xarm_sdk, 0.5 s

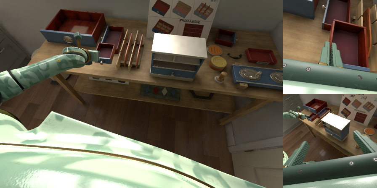R 413 -322 484, 48 76 -45, 85 -53 1, 110. L 540 431 123, 75 17 -64, 21 -98 -1, 4. Base. Head 19 62. Camera 115 21 649, 45 15 -88, 32 -95 0
right.set_servo_cartesian([413.5, -322.1, 483.9, 178.8, -63.4, 59.1])
right.set_gripper_position(850)
left.set_servo_cartesian([539.7, 431.1, 123.4, -178.9, -50.4, 11.2])
left.set_gripper_position(32)
base.move(0.0, 0.0, 0.0)
head.move(18.7, 61.9)

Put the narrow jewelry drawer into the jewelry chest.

right.set_servo_cartesian([413.6, -322.4, 483.7, 178.8, -63.3, 59.1])
left.set_servo_cartesian([505.2, 332.2, 176.2, -179.1, -50.5, 11.3])
left.set_gripper_position(0)
base.move(0.0, 0.1, 0.0)
